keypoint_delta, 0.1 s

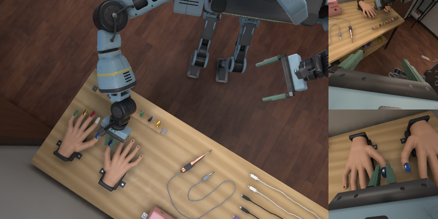R -221 1009 18, -38 71 -60, -85 -1 52, 16. L 342 800 225, -74 66 -9, -15 -4 99, 110. Camera 1069, 0 99 16, 100 0 0

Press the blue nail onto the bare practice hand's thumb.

R499501498486500507513500491 L500500500
